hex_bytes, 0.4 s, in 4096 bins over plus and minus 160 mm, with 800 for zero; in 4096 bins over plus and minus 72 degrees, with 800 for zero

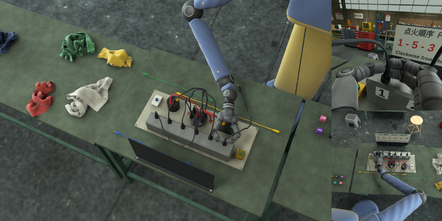R 153 1620 659, -17 15 -98, -99 -6 16, 5, tips 0 -14 157, 15 13 159, -15 15 159. Base. Camera 2623, -8 88 47, 100 9 0

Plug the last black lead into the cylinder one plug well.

83C7FD7FC800800800FFF800800800800800800800800800800800800
